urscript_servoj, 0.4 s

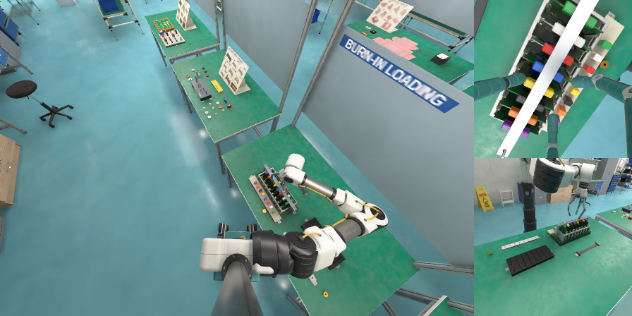R joints 48 68 -61 136 75 -92 -55, 393 -262 194, -3 5 -100, -49 87 6, 68, tips 0 -49 200, 32 18 200, -32 18 199. Torso joints 491. Base. Camera 40 -8 1197, 47 2 -88, 3 -100 -1
servoj([0.8440, 1.1877, -1.0632, 2.3811, 1.3149, -1.6003, -0.9605])
rq_move(155)
set_thumb([0.000, -0.049, 0.200])
set_index([0.032, 0.018, 0.200])
set_middle([-0.032, 0.018, 0.199])
set_torso([0.491])
set_base([0.000, 0.000, 0.0000])

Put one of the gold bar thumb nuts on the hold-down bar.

servoj([0.8660, 1.1904, -1.0456, 2.3889, 1.3512, -1.6233, -0.9560])
rq_move(160)
set_thumb([0.000, -0.042, 0.200])
set_base([0.000, 0.000, -0.0001])
